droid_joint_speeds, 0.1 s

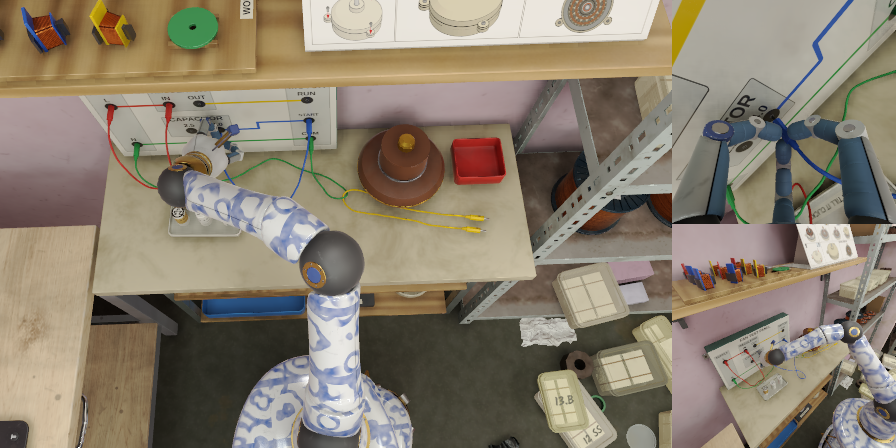R joints 17 41 63 94 88 -61 75, 676 159 106, 72 -18 -67, -69 -13 -72, 9, tips 0 -11 132, 12 6 132, -12 6 132. Torso joints 477. Base. Camera 55 -16 1129, 36 -4 -93, -13 -99 -1

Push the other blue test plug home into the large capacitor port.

[-0.03, 0.05, -0.03, -0.09, -0.01, 0.01, -0.05, 1.00, 0.000, 0.000, 0.000, 0.000, 0.000, 0.000, 0.000, 0.000, 0.000, 0.000, 0.000, 0.000, 0.00]
